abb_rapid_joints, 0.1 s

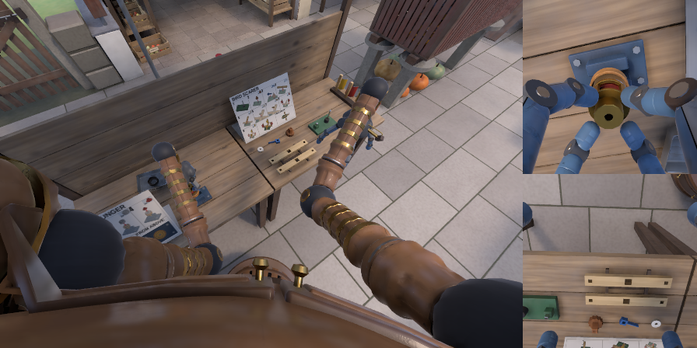R joints -28 37 46 91 -29 -116 -114, 718 -268 331, 0 0 -100, 0 100 0, 195, tips 0 -110 179, 109 0 179, 0 109 179, -109 0 179. L joints -69 9 103 109 -9 -107 -51, 475 433 163, 0 -1 -100, -97 24 0, 40, tips 0 30 179, 30 0 179, 0 -30 179, -30 0 179. Torso joints 630. Base. Camera 102 12 1057, 48 8 -87, 16 -99 0
T_ROB_R: MoveAbsJ [-28.5,37.1,45.8,91.1,-28.7,-115.6,-114.4], vmax, fine, tool0;
T_ROB_R: g_MoveTo 195.4;
T_ROB_R: Set_thumb [0.0,-109.6,178.9];
T_ROB_R: Set_index [109.4,0.0,179.0];
T_ROB_R: Set_middle [0.0,109.4,179.0];
T_ROB_R: Set_ring [-109.4,0.0,179.0];
T_ROB_L: MoveAbsJ [-69.1,9.3,102.7,109.4,-9.0,-107.1,-50.6], vmax, fine, tool0;
T_ROB_L: g_MoveTo 39.7;
T_ROB_L: Set_thumb [0.0,29.7,178.9];
T_ROB_L: Set_index [29.9,-0.2,179.0];
T_ROB_L: Set_middle [0.1,-29.6,178.9];
T_ROB_L: Set_ring [-30.1,0.4,179.2];
Set_torso [630.1];
Set_base [0.0,0.0,0.0];

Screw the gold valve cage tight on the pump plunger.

T_ROB_L: MoveAbsJ [-63.8,15.5,102.2,109.6,-15.7,-105.5,-30.8], vmax, fine, tool0;
T_ROB_L: g_MoveTo 39.1;
T_ROB_L: Set_thumb [0.0,29.9,179.0];
T_ROB_L: Set_index [29.7,-0.2,179.2];
T_ROB_L: Set_middle [0.2,-29.1,179.1];
T_ROB_L: Set_ring [-29.0,0.1,178.7];
